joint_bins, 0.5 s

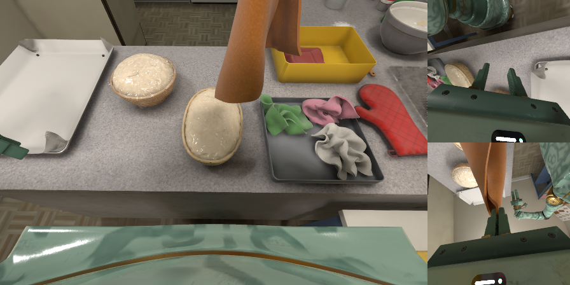R joints 105 35 -48 95 159 -113 23, 401 -79 492, -2 71 -70, -100 -3 0, 3. L joints 54 109 -49 131 145 -88 20, 276 372 203, 1 -35 -94, 47 83 -30, 40. Torso joints 379. Base. Head 0 60. Camera 119 1 499, 50 0 -87, 0 -100 0

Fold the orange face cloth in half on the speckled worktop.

128 128 128 128 128 128 128 0 128 128 128 128 128 128 128 92 128 115 212 127 128 128
